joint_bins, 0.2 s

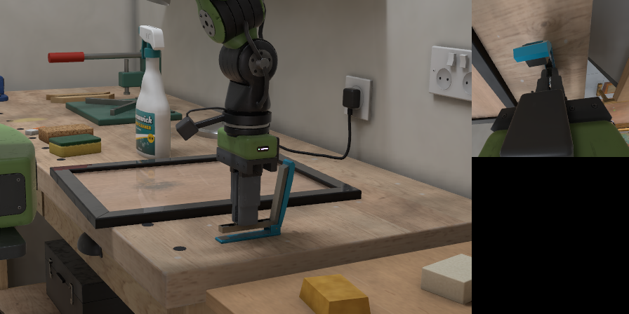R joints -1 55 -7 102 -6 22 0, 436 -18 35, 0 0 -100, -1 -100 0, 8. Torso joints 332. Camera -89 -973 369, 46 86 -22, 88 -47 2

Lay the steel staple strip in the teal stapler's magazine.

129 128 128 128 127 128 128 16 128
